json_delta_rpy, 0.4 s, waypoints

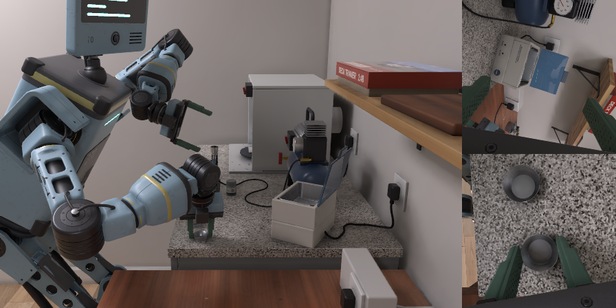R 457 -255 818, -5 35 -93, 99 16 0, 41. L 451 -40 1048, 90 -28 -33, 32 -9 94, 110. Camera 541 -1333 1345, 0 96 -27, 100 0 0

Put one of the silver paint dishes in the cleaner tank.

{"right": {"position": {"x": 1.0, "y": 0.0, "z": 13.0}, "rotation": {"roll": -0.1, "pitch": 0.0, "yaw": 0.0}, "grip": 0.32}}
